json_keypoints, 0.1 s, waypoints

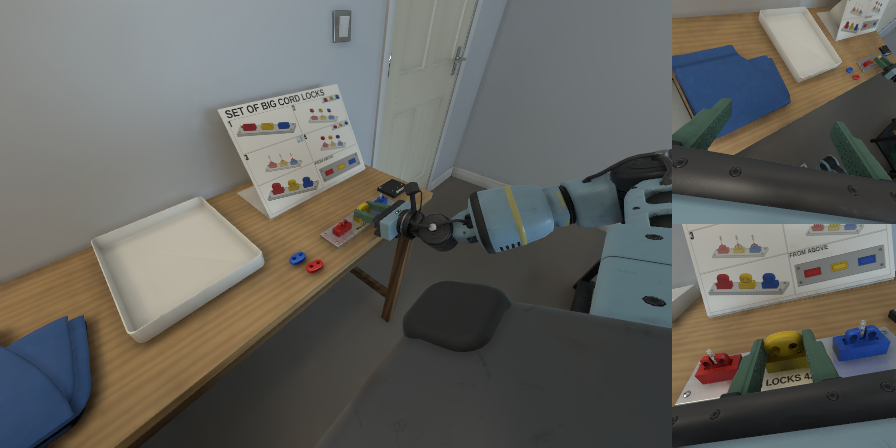R 522 -500 821, 98 -1 -21, -1 -100 2, 40. L 453 324 1090, 48 -59 -64, -65 -74 19, 110. Base. Head -46 40. Camera 200 -59 1223, 53 -55 -64, -72 -70 0
{"right": {"points": [405.0, -498.2, 846.5, 522.6, -469.5, 820.5, 522.1, -529.9, 822.0]}, "left": {"points": [395.4, 394.9, 1167.0, 411.1, 275.9, 1102.1, 495.5, 371.5, 1077.3]}, "base": [0.0, 0.0, 0.000], "head": [-0.798, 0.701]}

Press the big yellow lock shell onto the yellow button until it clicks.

{"right": {"points": [405.1, -499.1, 853.0, 521.1, -463.1, 821.4, 520.8, -536.5, 822.3]}, "left": {"points": [397.3, 393.4, 1167.2, 412.9, 274.4, 1102.1, 497.3, 370.1, 1077.2]}, "base": [0.1, 0.3, 0.000], "head": [-0.787, 0.701]}
